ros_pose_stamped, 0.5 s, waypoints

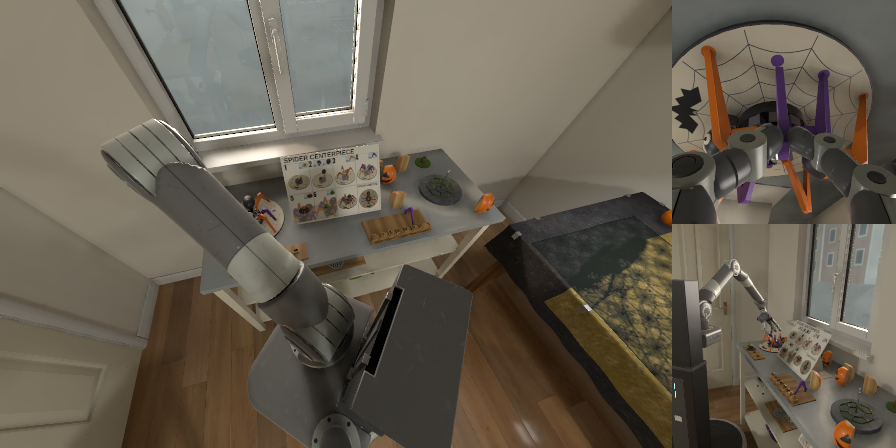R 643 -233 108, -5 -36 -93, 89 -44 12, 1, tips 0 -13 175, 30 94 176, 0 12 178, -30 95 177. Base. Head -63 53. Camera -26 90 829, 27 -54 -80, -89 -45 0
pose: {position: {x: 0.6428, y: -0.2330, z: 0.1077}, orientation: {x: 0.841, y: 0.508, z: -0.118, w: 0.144}}
gripper: {position: 0.0009}
thumb: {thumb_x: 0.0000, thumb_y: -0.0126, thumb_z: 0.1754}
index: {index_x: 0.0303, index_y: 0.0945, index_z: 0.1762}
middle: {middle_x: 0.0000, middle_y: 0.0116, middle_z: 0.1781}
ring: {ring_x: -0.0303, ring_y: 0.0950, ring_z: 0.1766}
base: {forward: 0.0000, left: 0.0000, turn_left: 0.000}
head: {pan: -1.102, tilt: 0.924}

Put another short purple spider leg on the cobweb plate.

pose: {position: {x: 0.6420, y: -0.2331, z: 0.1001}, orientation: {x: 0.841, y: 0.507, z: -0.117, w: 0.145}}
gripper: {position: 0.0000}
thumb: {thumb_x: 0.0000, thumb_y: 0.0107, thumb_z: 0.1626}
index: {index_x: 0.0303, index_y: 0.0944, index_z: 0.1762}
middle: {middle_x: 0.0000, middle_y: -0.0264, middle_z: 0.1552}
ring: {ring_x: -0.0303, ring_y: 0.0949, ring_z: 0.1767}
base: {forward: 0.0004, left: 0.0000, turn_left: 0.001}
head: {pan: -1.101, tilt: 0.924}
